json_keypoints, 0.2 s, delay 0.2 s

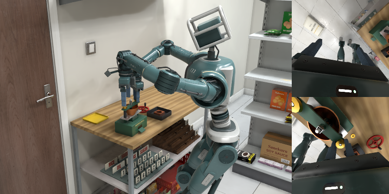R 457 -200 185, 0 0 -100, 55 -83 0, 26. L 442 237 354, 0 0 -100, 0 -100 0, 110. Base. Camera 184 1636 904, 11 -93 -35, -99 -11 0
{"right": {"points": [456.7, -199.8, 304.5, 443.8, -180.3, 184.6, 469.3, -218.8, 184.5]}, "left": {"points": [441.9, 237.3, 474.2, 441.9, 172.4, 354.2, 442.0, 302.4, 354.3]}, "base": [0.0, 0.0, 0.000]}

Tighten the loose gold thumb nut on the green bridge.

{"right": {"points": [456.7, -199.5, 304.7, 459.3, -189.9, 184.7, 453.4, -209.0, 184.7]}, "left": {"points": [441.9, 237.5, 473.8, 441.8, 172.5, 353.8, 441.9, 302.5, 353.8]}, "base": [0.1, -0.1, 0.000]}
